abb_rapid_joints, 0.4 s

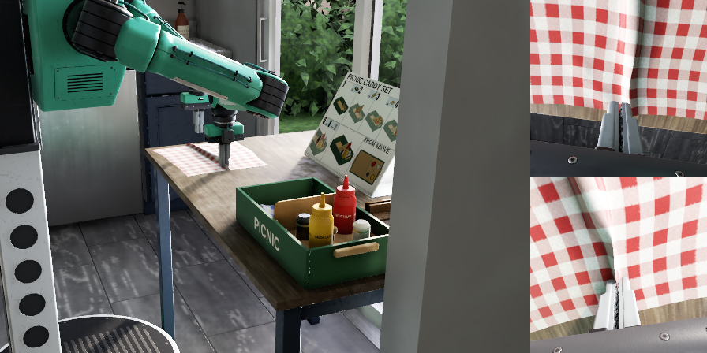R joints 66 11 -98 92 66 -79 0, 486 51 13, 0 0 -100, 100 -10 0, 2. L joints 93 51 -124 112 79 -61 -32, 495 279 65, -2 1 -100, -100 10 2, 2. Torso joints 703. Base. Camera -270 -1671 630, 44 84 -33, 89 -46 1
T_ROB_R: MoveAbsJ [66.2,11.4,-97.8,92.2,65.9,-78.8,0.3], vmax, fine, tool0;
T_ROB_R: g_MoveTo 2.0;
T_ROB_L: MoveAbsJ [92.5,51.1,-123.8,111.9,79.0,-60.9,-32.4], vmax, fine, tool0;
T_ROB_L: g_MoveTo 1.6;
Set_torso [702.6];
Set_base [0.0,0.0,0.0];

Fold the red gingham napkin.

T_ROB_R: MoveAbsJ [66.1,11.4,-97.8,92.0,65.8,-78.7,0.2], vmax, fine, tool0;
T_ROB_R: g_MoveTo 3.4;
T_ROB_L: MoveAbsJ [87.2,49.2,-124.3,108.1,75.6,-57.1,-31.8], vmax, fine, tool0;
T_ROB_L: g_MoveTo 51.5;
Set_base [-0.1,0.1,0.0];
